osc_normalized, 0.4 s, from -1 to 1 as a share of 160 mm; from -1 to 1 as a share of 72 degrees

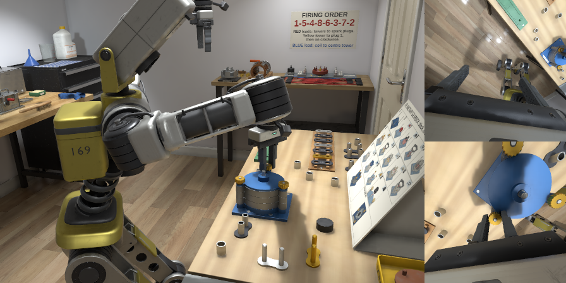R 433 -43 919, 1 0 -100, -91 -41 0, 27. L 339 340 1229, 0 0 -100, 0 -100 0, 110. Base. Camera 54 -972 1366, 21 91 -35, 97 -24 -3

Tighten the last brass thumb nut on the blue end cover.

[0.000, -0.003, -0.001, 0.002, -0.001, -0.022, 1.00, 0.000, 0.000, 0.000, 0.000, 0.000, 0.000, -1.00, 0.000, 0.000, 0.000]
